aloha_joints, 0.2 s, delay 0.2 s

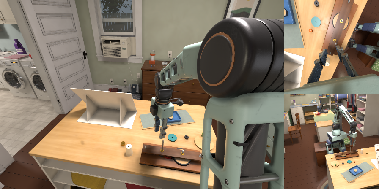R joints 4 17 9 108 -3 56 74, 470 24 186, 0 0 -100, -93 -37 0, 38. Torso joints 385. Base. Camera 9 131 684, 85 -4 -52, -4 -100 0
[0.074, 0.289, 0.149, 1.886, -0.051, 0.974, 1.295, 0.27, 0.385, 0.000, 0.000, 0.000]

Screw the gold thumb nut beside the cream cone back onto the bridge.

[0.012, 0.453, 0.321, 1.740, -0.164, 0.979, 0.817, 0.27, 0.385, 0.000, 0.000, 0.000]
